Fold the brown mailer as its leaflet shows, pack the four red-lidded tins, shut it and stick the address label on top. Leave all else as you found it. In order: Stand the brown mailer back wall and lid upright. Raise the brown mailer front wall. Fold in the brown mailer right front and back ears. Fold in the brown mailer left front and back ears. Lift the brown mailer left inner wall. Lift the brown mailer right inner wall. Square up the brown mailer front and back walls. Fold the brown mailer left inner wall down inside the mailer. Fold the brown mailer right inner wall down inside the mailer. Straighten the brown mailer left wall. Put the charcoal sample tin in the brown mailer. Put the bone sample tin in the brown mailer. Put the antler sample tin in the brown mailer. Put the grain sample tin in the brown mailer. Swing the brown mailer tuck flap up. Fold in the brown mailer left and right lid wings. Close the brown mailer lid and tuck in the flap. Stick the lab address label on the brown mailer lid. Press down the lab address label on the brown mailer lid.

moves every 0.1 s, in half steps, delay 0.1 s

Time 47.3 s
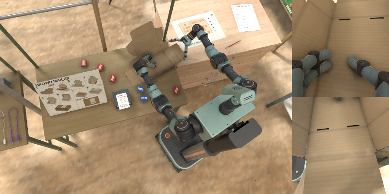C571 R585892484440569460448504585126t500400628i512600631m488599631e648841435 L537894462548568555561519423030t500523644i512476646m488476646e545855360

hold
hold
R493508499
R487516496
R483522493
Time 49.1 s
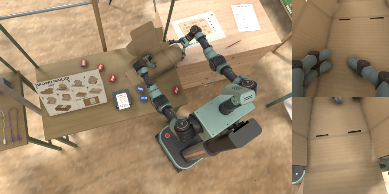C571 R581892481440570461449504586126t500403630i512598631m488580643e647845432 L537894462548568555561519423030t500523644i512476646m488476646e545855360

R494494501501500497500m500487503
R494494501501500497500m500488502
R493494499503500496500t500504503i500497502m500497502
R491494500502502495500t500514509i500490507m500493504
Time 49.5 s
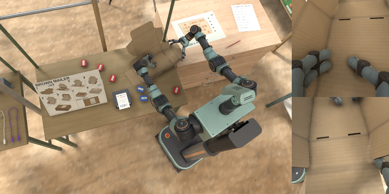C571 R580891481441571462449504586126t500402629i512598631m488568647e646846431 L537894462548568555561519423030t500523644i512476646m488476646e545855360

R490492498502502495500t500523513i500483511m500484505
R487492498503502494500t500523511i500482510m500478504
R487494496505500493500t500521509i500480508m500478501
R485496497504500491500t500516507i500483506m500482499
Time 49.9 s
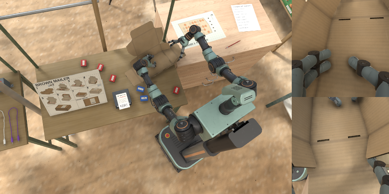C571 R579888480444575465450503587122t500426642i512578643m488551651e645848430 L537894462548568555561519423030t500523644i512476646m488476646e545855360

R484496495504502491500t500513505i500487504m500486498
R483496493504502491500t500518506i500483506m500484496
R483498493506502490500t500522505i500476507m500481494
R487500496t500526500i500476503m500482494
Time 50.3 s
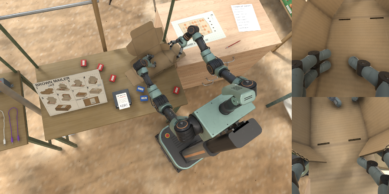C571 R576887478448579468451504587091t500441649i512564648m488534648e643849428 L537894462548568555561519423030t500523644i512476646m488476646e545855360

R487502498502500495500t500515498i500486500m500492497
R478502491503500494500t500503496i500496497m500523503
R464500483504500491500t500492498i500503498m500529504
R456504476504500491500t500489499i500507498m500526502
